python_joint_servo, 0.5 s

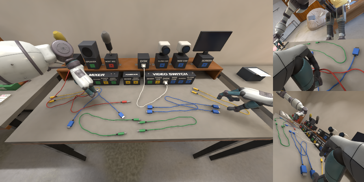R joints 116 101 -100 106 161 -45 -92, 565 -502 65, 30 40 -87, 52 69 50, 40, tips 22 17 145, 22 100 147, 9 54 93. L joints 123 63 -92 105 125 -83 -92, 616 271 79, 6 -4 -100, 63 78 1, 0, tips 24 -48 133, 27 -69 134, 9 -56 79. Torso joints 328. Base. Head 0 45. Camera 246 0 480, 71 0 -71, 0 -100 0
right.servo_j([2.028, 1.760, -1.749, 1.849, 2.812, -0.784, -1.602])
right.gripper.move(0.040)
right.move_thumb(0.022, 0.017, 0.145)
right.move_index(0.022, 0.100, 0.147)
right.move_middle(0.009, 0.054, 0.093)
left.servo_j([2.145, 1.099, -1.612, 1.825, 2.189, -1.447, -1.606])
left.gripper.move(0.000)
left.move_thumb(0.024, -0.048, 0.133)
left.move_index(0.027, -0.069, 0.134)
left.move_middle(0.009, -0.056, 0.079)
torso.move(0.328)
base.move(0.000, 0.000, 0.000)
head.move(0.000, 0.785)

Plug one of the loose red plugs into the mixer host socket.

right.servo_j([2.028, 1.761, -1.746, 1.850, 2.808, -0.784, -1.597])
right.move_index(0.022, 0.099, 0.146)
left.servo_j([2.096, 1.307, -1.611, 1.785, 2.125, -1.149, -1.345])
left.move_thumb(0.025, -0.055, 0.129)
left.move_index(0.028, -0.062, 0.131)
